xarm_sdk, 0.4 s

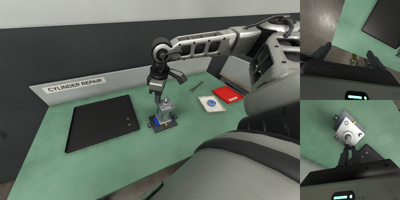R 362 -251 160, 0 0 -100, -64 77 0, 12. L 395 257 253, 0 0 -100, 0 -100 0, 110. Base. Head -33 45. Camera 108 -44 478, 59 -39 -71, -54 -84 0
right.set_servo_cartesian([362.1, -250.9, 159.7, -179.9, -0.1, -140.4])
right.set_gripper_position(92)
left.set_servo_cartesian([394.9, 256.7, 252.8, 180.0, 0.0, 0.0])
left.set_gripper_position(850)
base.move(0.0, 0.0, 0.0)
head.move(-33.0, 44.9)

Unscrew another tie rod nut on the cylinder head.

right.set_servo_cartesian([358.2, -249.3, 159.8, -179.8, -0.1, -90.0])
right.set_gripper_position(208)
left.set_servo_cartesian([394.9, 256.8, 252.8, 180.0, 0.0, 0.0])
head.move(-32.9, 44.9)
